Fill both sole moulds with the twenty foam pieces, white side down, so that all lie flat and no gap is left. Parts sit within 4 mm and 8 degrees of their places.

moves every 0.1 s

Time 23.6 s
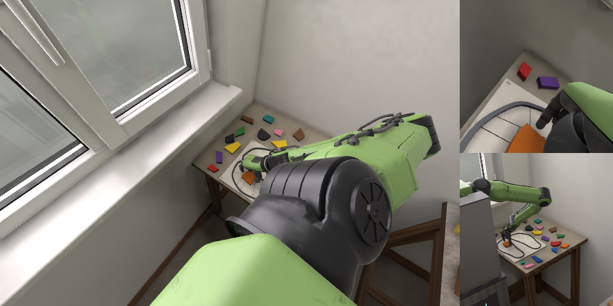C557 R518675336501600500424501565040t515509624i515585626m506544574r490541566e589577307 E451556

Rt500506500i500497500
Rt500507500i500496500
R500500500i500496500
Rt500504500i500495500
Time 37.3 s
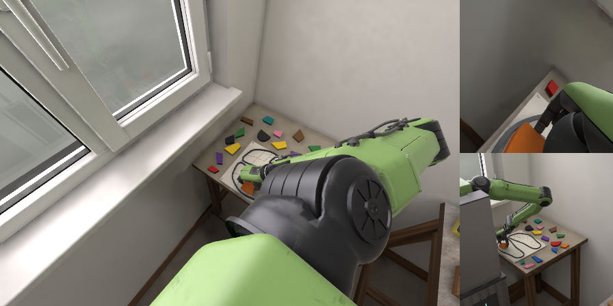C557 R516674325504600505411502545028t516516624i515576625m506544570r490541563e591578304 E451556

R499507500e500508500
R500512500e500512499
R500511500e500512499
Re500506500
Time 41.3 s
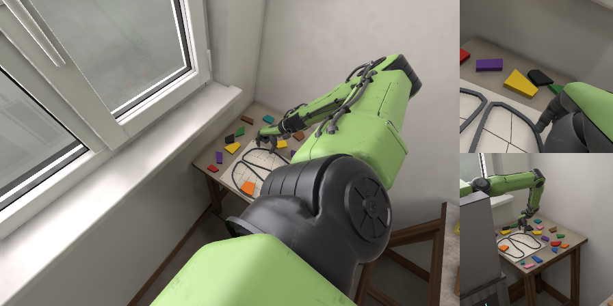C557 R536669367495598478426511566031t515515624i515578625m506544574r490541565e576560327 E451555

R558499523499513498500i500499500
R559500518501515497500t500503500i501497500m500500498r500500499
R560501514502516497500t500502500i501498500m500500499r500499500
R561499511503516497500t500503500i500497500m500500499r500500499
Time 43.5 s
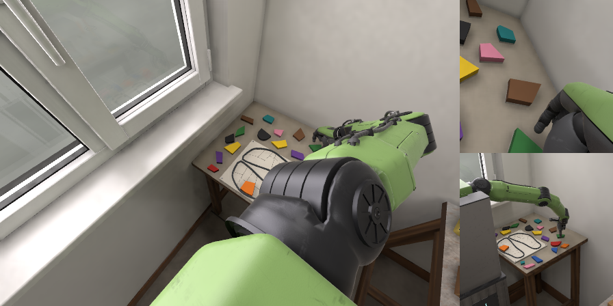C557 R602676377499600497481503598029t515517624i515577625m506544574r490540566e589577308 E451556

R499512497t500505500
Ri500495500
Rt500504500i500496500
Rt500503500i500496500
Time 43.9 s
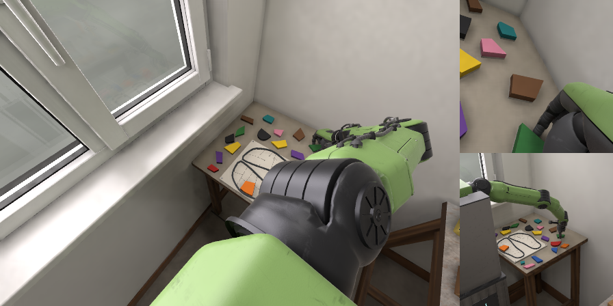C557 R602680377500600499482501598021t515522624i516572625m506544574r490540566e588580306 E451556

Rt500504500i500496500
Rt500504500i500496500
Rt500499500i499500500
Rt500502499i500497499m500500499r500500499
Rm500500498r500500498
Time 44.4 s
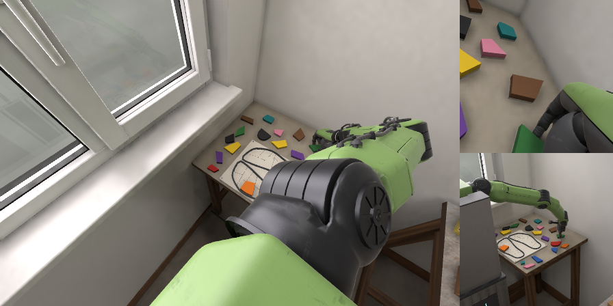C557 R602679377500600499482501598018t515523624i515570626m506544574r490540566e589580306 E451556

Rt500503500m500500497
Rt500503500r500500498
hold
Rm500500499
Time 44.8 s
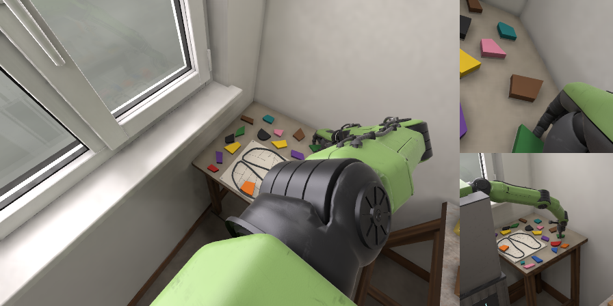C557 R602679377500600499482501598017t515524624i515569625m506544571r490540563e589580306 E451556

R500497500
R500495500e500495500
R499495500e500496498
hold
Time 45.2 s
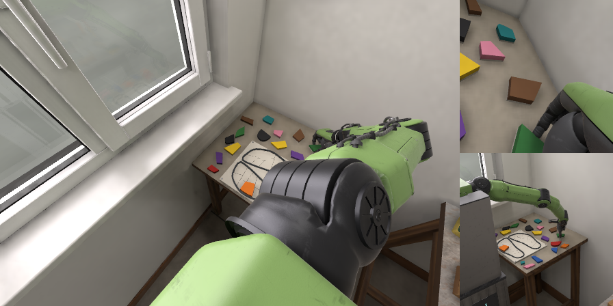C557 R601679377500600499482501598017t515524624i515569625m506544570r490540563e589581306 E451555

hold
hold
hold
R498492502498499500500
R493484505496496501500
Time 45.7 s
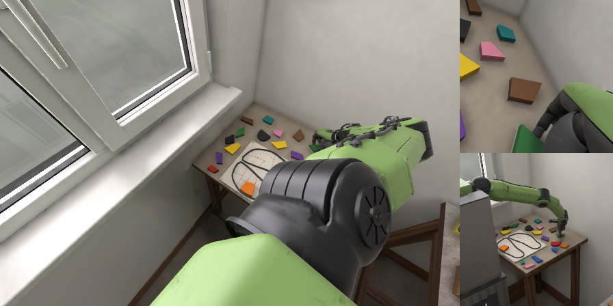C557 R601678377500600498481502598017t515524624i515569625m506544570r490540563e588579307 E451556

R480478508493490502500
R465476509491485502500
R450482507491483502500
R440490502492482502500
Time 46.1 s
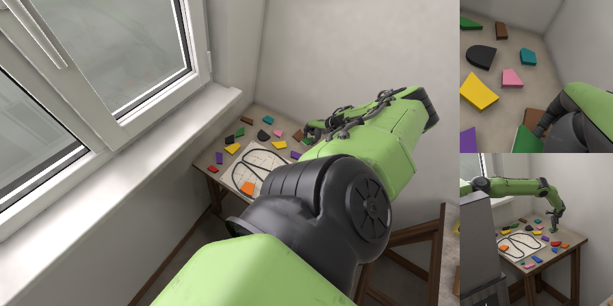C557 R587670380498599486462512592017t515524624i515569625m506544570r490540563e585567317 E451556

R436495497495482503500
R436498492497482503500
R437499488498483503500
R437498485499485502500
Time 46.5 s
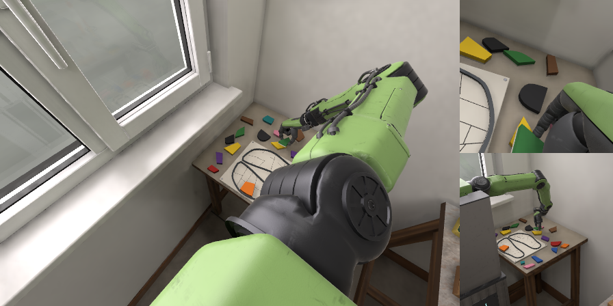C557 R559669377499598480438515577017t515524624i515569625m506544570r490540563e578561326 E451556

R438499481500486501500
R440500476501486500500
R443501469502486499500
R448501462504487499500
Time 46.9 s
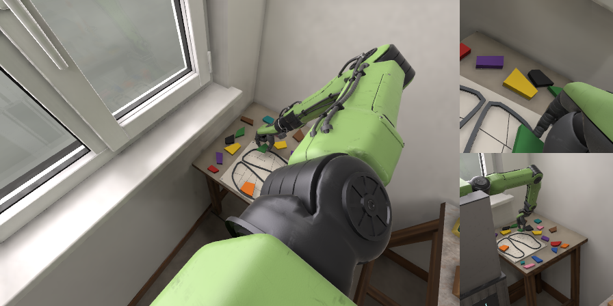C557 R532669367504598482423515562017t515524624i515569625m506544570r490540563e571556332 E451556

R455501454505489499500
R465500448505491498500
R484504446506491498500
R502509451506491499500
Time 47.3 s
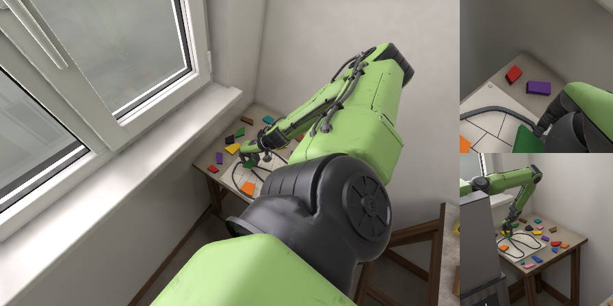C557 R518670345510599491415513551017t515524624i515569625m506544570r490540563e574557330 E451556

R509511467505493503500
R509512485504496506500
R505510495502498506500
R501508498501499505500
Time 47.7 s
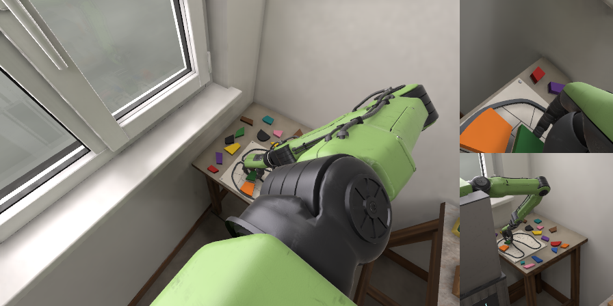C557 R521675337504600498411504545017t515524624i515569625m506544570r490540563e585569316 E451555

R499504500501500503500
hold
hold
R501501496
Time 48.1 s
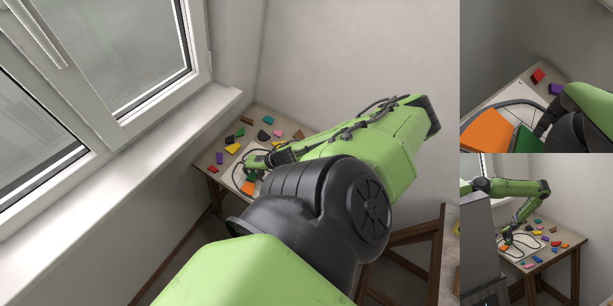C557 R521676336501600499411502545017t515524624i515569625m506544570r490540563e587571313 E451556

R502502493499500499500
R502501494
hold
hold
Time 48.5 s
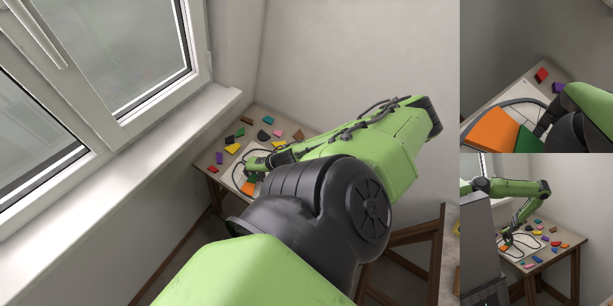C557 R522676334502600498411503545017t515524624i515569625m506544570r490540563e587571313 E451556

hold
hold
R500500500
R500502500
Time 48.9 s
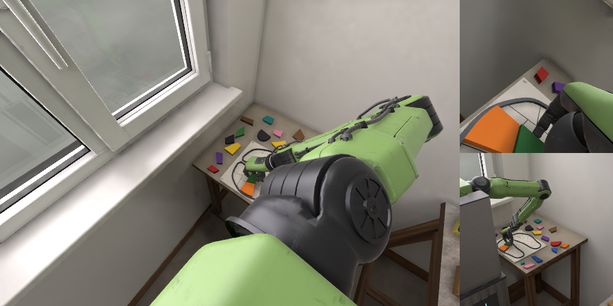C557 R522676334502600498411503545017t515524624i515569625m506544570r490540563e587571313 E451555

R500505500e501506499
R500506500e500507499
hold
R499500500
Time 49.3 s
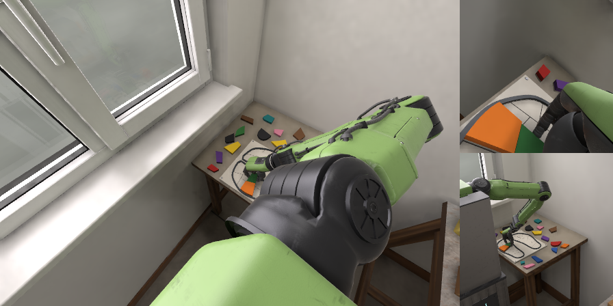C557 R522676334502600498411503545017t515524624i515569625m506544570r490540563e588571312 E451556

hold
hold
hold
Rt501502500i500499500
Rt500501500i500499500
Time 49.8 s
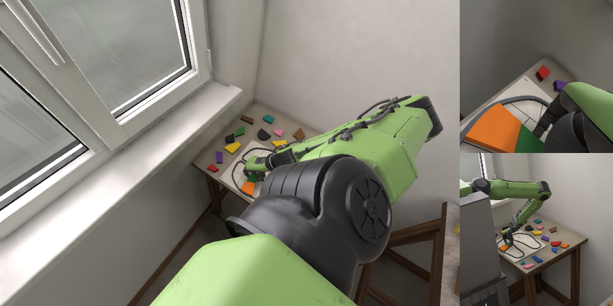C557 R522676334502600498411503545017t515524624i515569625m506544570r490540563e587571313 E451556

Rt500498500i500501500
Rt500497500i500503500
Rt500496500i500504500
Rm500500501r500500501
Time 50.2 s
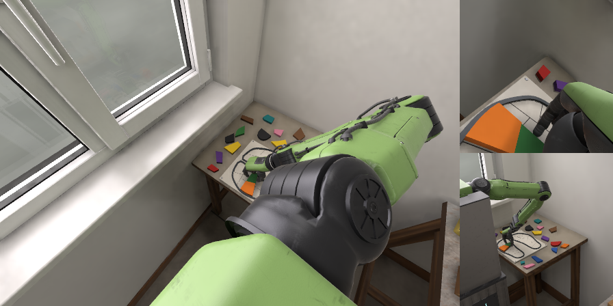C557 R522676334502600498411503545022t515521624i515572625m506544570r490540563e587571313 E451556

Rt500498500m500500502r500500502
Ri500501500m500500503r500500502
Rr500500502
hold
Rm500500501
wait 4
R500500500
hold
hold
R500498500
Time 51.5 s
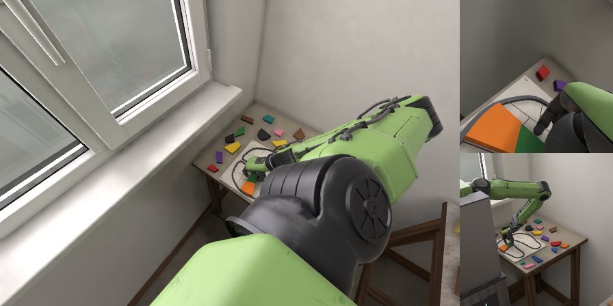C557 R522676334502600498411503545024t515520624i515574625m506544574r490540566e587571313 E451556

R500492500e501493499
R500485500e501486498
R500482499e501483498
R500485499e501486499
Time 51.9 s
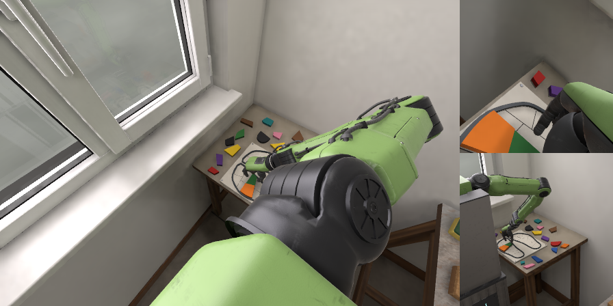C557 R522676334502600499411503545024t515520624i515574625m506544574r490540566e588572313 E451555

R500493500e500493499
hold
hold
hold
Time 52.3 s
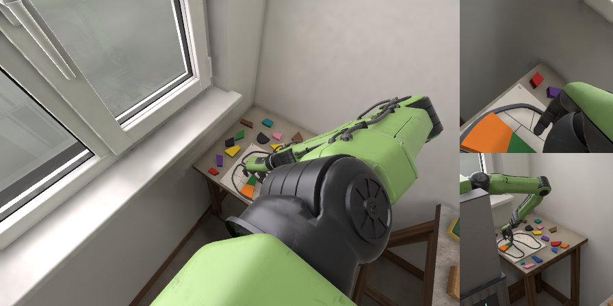C557 R522676334502600498411503545024t515520624i515574625m506544574r490540566e588571312 E451556

hold
R507500509498498501500t500499500i500501500
R515501518495495502500
R523502523493494503500
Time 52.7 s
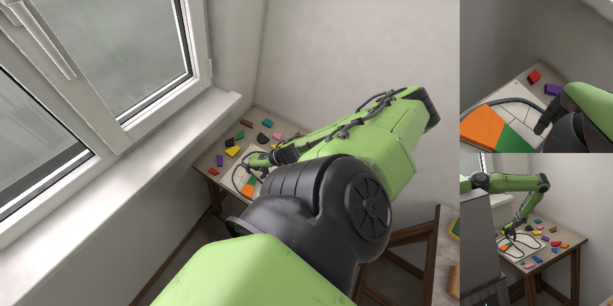C557 R526677340500600494409503540025t515519624i515575625m506544574r490540566e586568316 E451556

R530501524493494503500t500499500i500501500
R540501523495495504500
R548500520497497504500t500499500
R554500516499498503500
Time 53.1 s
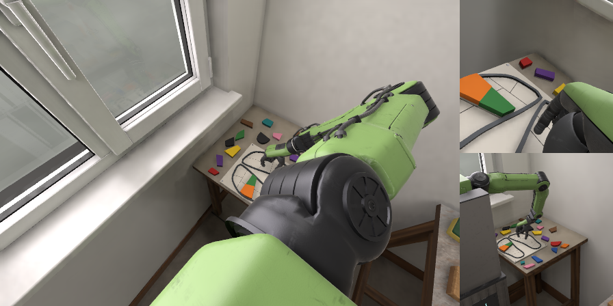C557 R545677349495599487406500534026t515518624i515575625m506544574r490540566e585567318 E451556

R556499513502498502500t500499500i500501500
R557499509503499500500
R557499505504499498500t500499500
R558500501506500497500
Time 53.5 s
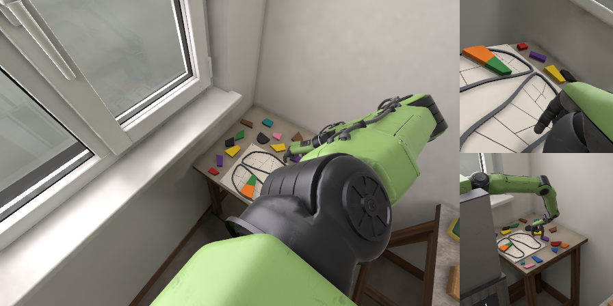C557 R570677353495600492405498533027t515518624i515576625m506544574r490540566e588570312 E451556

R558501498507501496500t500499500i500501500
R558500496507501495500
R557499495508502495500
R556503494512504496500
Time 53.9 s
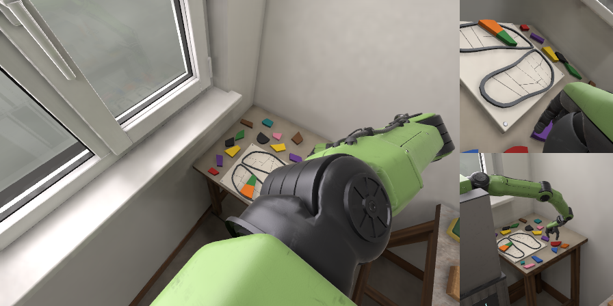C557 R596676351502600505406500535028t515517624i515577625m506544574r490540566e592575304 E451556

R554508491515505496500
R543514488514506495500
R530518488512506495500
R515513492507503497500
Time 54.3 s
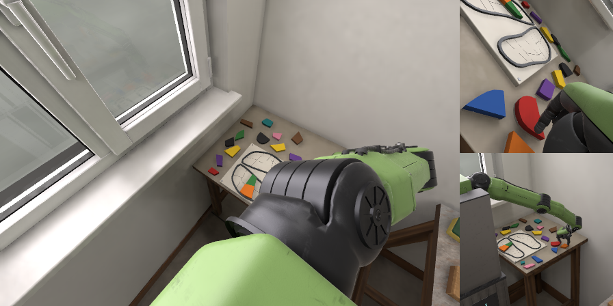C557 R613682347508597523410497543028t515517624i515577625m506544574r490540566e591588295 E451556

hold
hold
hold
R500508501501502498500
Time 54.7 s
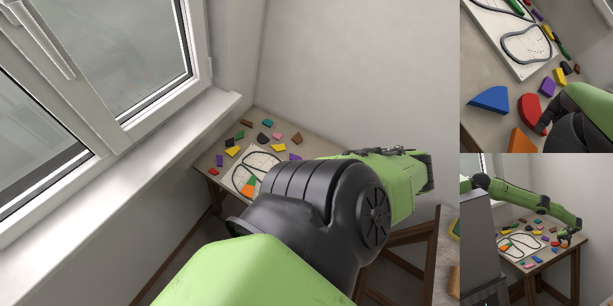C557 R614683347510597524410498543028t515517624i515577625m506544574r490540566e591590294 E451556

R500514501502504496500
R499511500
hold
hold
Rt500505500i499496500
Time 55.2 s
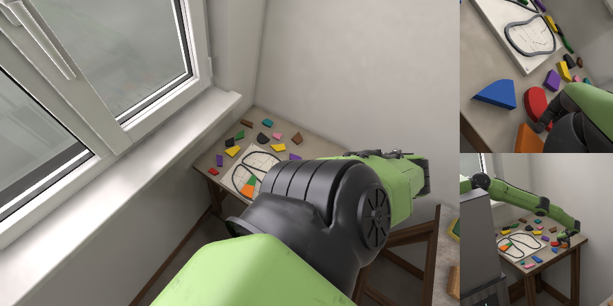C557 R614687347513596526411500546028t515517624i515577625m506544574r490540566e590592293 E451556

hold
Rt500505500i500495500
Rt500505500i500495500
Rt500504500i500495500
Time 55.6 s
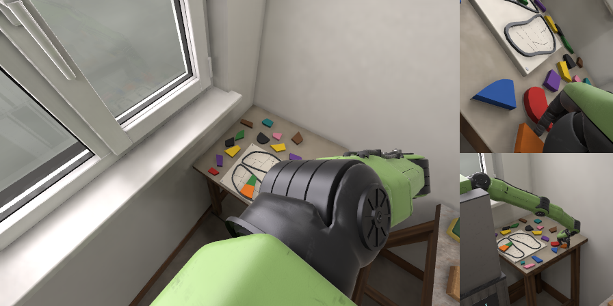C557 R613687347513596526411500546020t515523625i515572625m506544574r490540566e590592293 E451556

Rt500504500i500495500
Rt500501500i500499500
Rt501504499i501496499m500500499r500500499
Rm500500497r500500497
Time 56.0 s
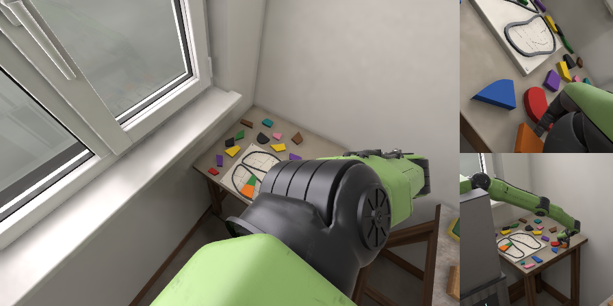C557 R614687347513596526411500546017t515525624i515570625m506544573r490540565e590592293 E451556

Rt500505499i500495499
Rm500500497r500500497
Rm500500497r500501498
hold
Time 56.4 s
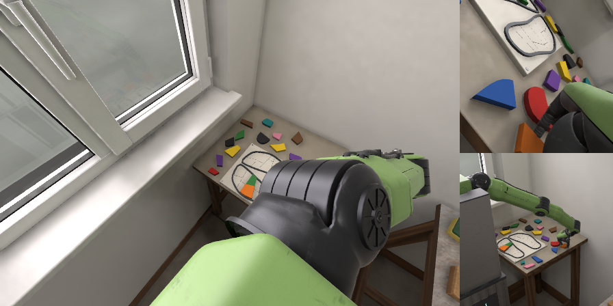C557 R614687347513596526411500546016t515525624i515569625m507544569r490541561e590592293 E451556

R500498500
R501491500498499502500
R500482503497497504500
R491476513493496503500
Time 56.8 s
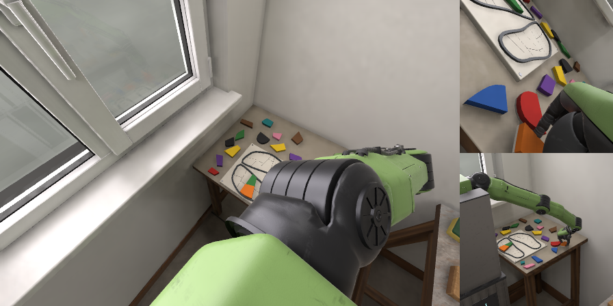C557 R613683348510597524410499544016t515525624i515569625m507544569r490541561e591590294 E451556

R478473523489495502500
R462479529487496500500
R449489529488498499500
R442495527491500499500
